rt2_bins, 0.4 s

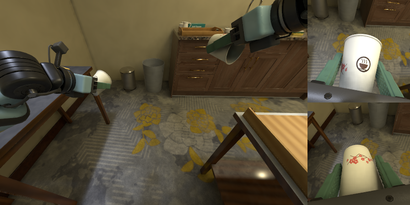R 585 -190 1073, 74 33 -58, 42 -91 2, 58. L 603 207 936, 78 -26 -57, -32 -95 0, 59. Base. Head 0 41. Camera 244 0 1159, 75 0 -66, 0 -100 0

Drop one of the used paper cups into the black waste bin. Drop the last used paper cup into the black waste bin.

0 128 128 128 128 128 128 121 128 128 128 128 128 128 121 229 140 109 128 128
